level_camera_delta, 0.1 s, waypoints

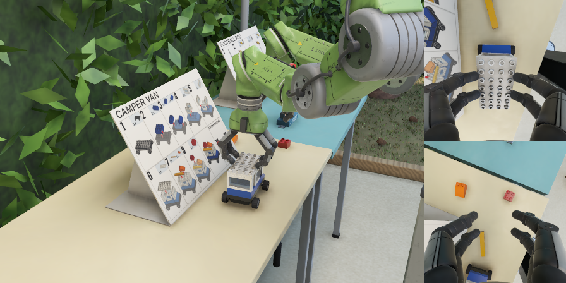R 184 488 1317, 1 95 32, 100 0 -4, 60, tips 18 -38 147, 18 38 146, -18 38 147, -18 -38 147. L 91 530 1073, 0 100 0, 94 0 -35, 53, tips 18 35 134, 18 -34 134, -18 -34 135, -18 35 135. Base. Camera 629, 0 40 92, 100 0 0

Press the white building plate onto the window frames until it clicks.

R499501500499499499501t500500500i500500500m500500500r500500500 L498497500500500500485t500495499i500505499m500504499r500495499 B500500501
